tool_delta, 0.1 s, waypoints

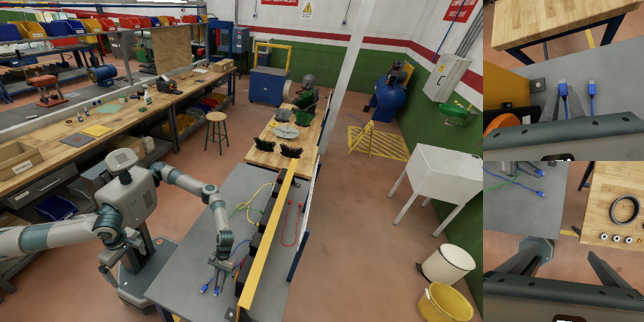R -391 846 430, 0 100 0, -37 0 -93, 128. L -60 1134 482, -11 86 -49, -91 12 41, 21. Base. Camera 1210, 3 59 81, 100 -5 0

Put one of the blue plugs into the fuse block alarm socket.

R500499500500500500500 L454502433511498475479 B500500500
